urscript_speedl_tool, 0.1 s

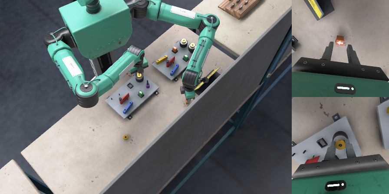R -123 1471 947, 0 100 -1, 89 0 45, 27. L 152 1494 800, 0 100 0, 13 0 -99, 38. Camera 2420, -5 88 48, 100 6 0

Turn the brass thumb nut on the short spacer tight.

speedl(in_tool([0.000, 0.001, -0.004, 0.01, 0.01, 2.05]), a=5) # right
rq_move(201) # right
speedl(in_tool([0.000, 0.000, 0.000, 0.00, 0.00, 0.00]), a=5) # left
rq_move(166) # left
